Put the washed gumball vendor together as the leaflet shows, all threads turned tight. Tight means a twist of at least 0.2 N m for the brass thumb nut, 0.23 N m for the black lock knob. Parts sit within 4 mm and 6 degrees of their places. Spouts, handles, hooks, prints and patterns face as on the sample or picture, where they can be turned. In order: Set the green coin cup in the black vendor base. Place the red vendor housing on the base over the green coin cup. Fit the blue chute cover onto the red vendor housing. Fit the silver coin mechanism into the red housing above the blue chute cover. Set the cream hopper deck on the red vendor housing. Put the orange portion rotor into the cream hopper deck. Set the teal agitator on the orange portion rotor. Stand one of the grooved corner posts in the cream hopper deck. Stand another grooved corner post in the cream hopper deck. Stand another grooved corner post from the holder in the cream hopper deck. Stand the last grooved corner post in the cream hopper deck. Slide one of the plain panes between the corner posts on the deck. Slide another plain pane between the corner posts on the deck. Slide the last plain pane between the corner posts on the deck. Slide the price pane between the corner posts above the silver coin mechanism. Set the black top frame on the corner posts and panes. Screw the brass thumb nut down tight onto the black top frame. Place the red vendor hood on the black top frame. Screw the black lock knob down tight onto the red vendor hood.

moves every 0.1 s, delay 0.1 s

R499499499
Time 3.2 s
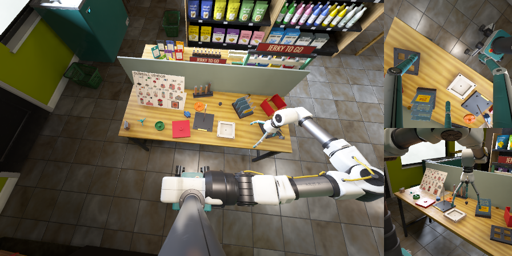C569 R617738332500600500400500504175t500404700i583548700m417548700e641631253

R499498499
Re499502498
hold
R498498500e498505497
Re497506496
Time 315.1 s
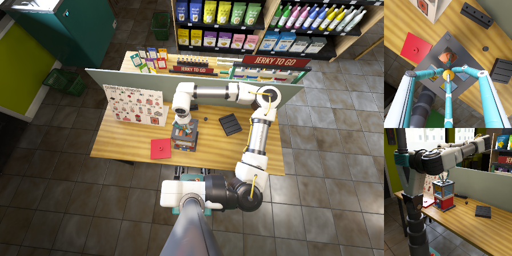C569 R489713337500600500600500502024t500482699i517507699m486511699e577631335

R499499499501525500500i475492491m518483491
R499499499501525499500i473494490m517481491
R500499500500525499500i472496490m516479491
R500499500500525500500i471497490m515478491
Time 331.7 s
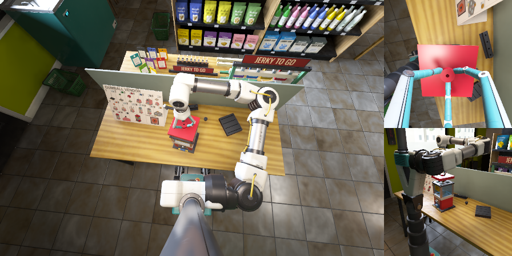C569 R489697336501600500573500569031t500478699i517511699m480512699e576635335

hold
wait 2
R498500500500499501500i479484491
R498501500500498501500
R499504500
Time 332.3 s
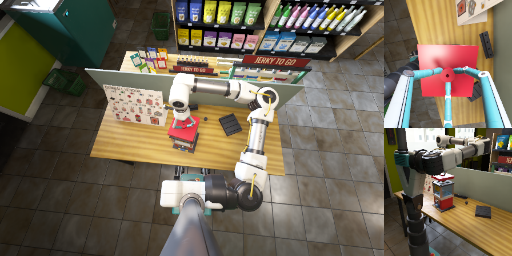C569 R488697335501600500573500569031t500478699i517511699m480512699e576635335

R499506500
R499508499
R499507499
R499504499
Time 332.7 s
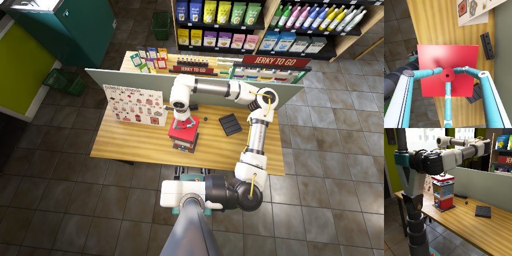C569 R488700336500600500572501570031t500478699i517510699m480512699e576636336

R499502499
hold
hold
hold
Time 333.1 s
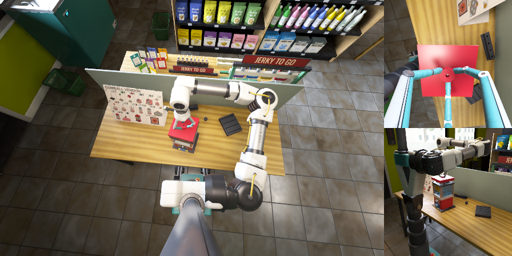C569 R488701336500600500572500570031t500478699i517510699m480512699e576637336

R499500499
R499501499500501500500
R499505499
R499508499m522484491
R499510499
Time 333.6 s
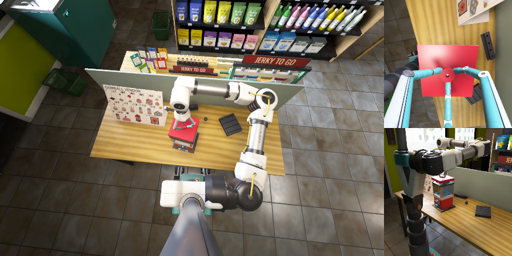C569 R488702336500600500572501569031t500478699i517510699m480512699e577638336

R499509499
R498507499
R499506499
R499504499
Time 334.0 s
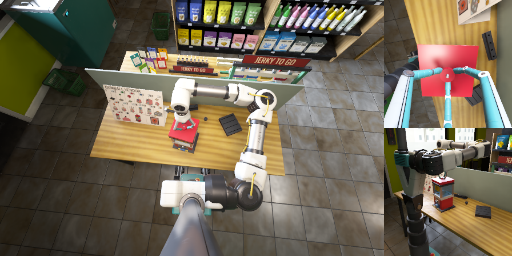C569 R488706336499600500572501569031t500477699i517510699m480511699e577640336

R499502499
hold
hold
R498500499t500514496i484489494m517488494
Rt500505499i495496499m506496499
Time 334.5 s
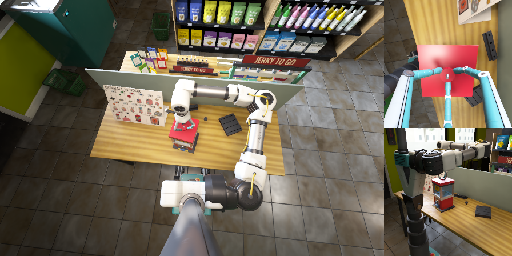C569 R488707336500600500572501569032t500477699i517511699m480512699e577641336

R499499499t500499500i501500500m499500500
Rt500499500i501500500m499500500
Rt500498500i502501500m499501500
Rt500498500i502501500m498501500
Rt500497500i503502500m497502500
Rm497502500
Rm497501500
Ri501500500
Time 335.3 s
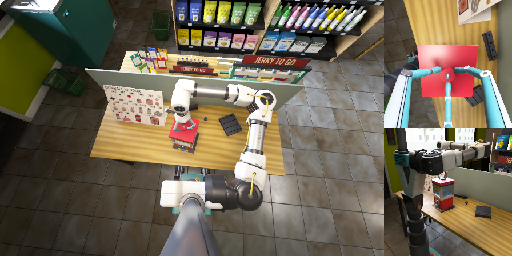C569 R488707336500600500572501569041t500472699i521513699m476514699e577641336

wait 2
R499497499
R499489499
R500478500500499500500i502501500m501500500
R504471505500495500500t500499500i503502500
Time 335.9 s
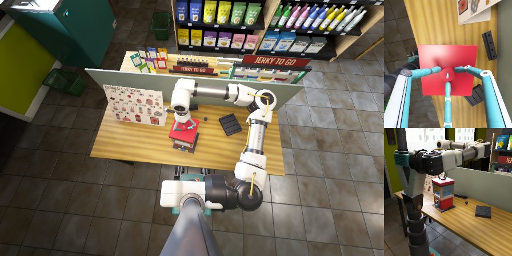C569 R488705336500600500572501569043t500472699i522513699m474514699e577640336

R510469511500491500500
R517479519500485500500
R523490526500481500500
R526500530500478499500
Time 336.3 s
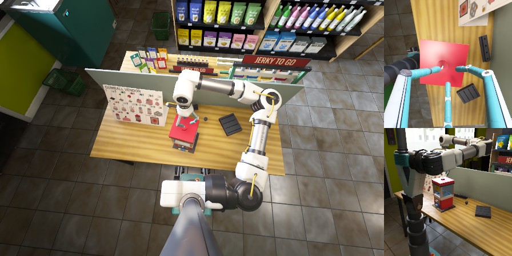C569 R493696341499600499563501578045t500471699i525515699m475514699e580637335

R527506530500477499500
R526509530501477500500m499500500
R526511530501477500500
R526513530501477500500
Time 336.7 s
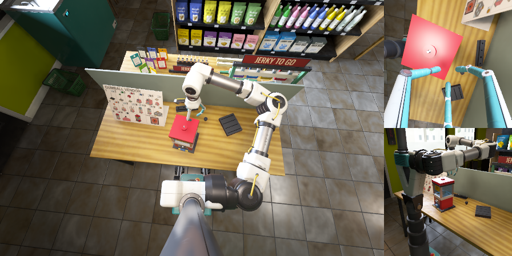C569 R503698352499600500538501592045t500471699i525515699m475514699e587640332

R526518529500478499500
R524530527500479499500
R522544525501481500500e515521494
R519554521501483500500
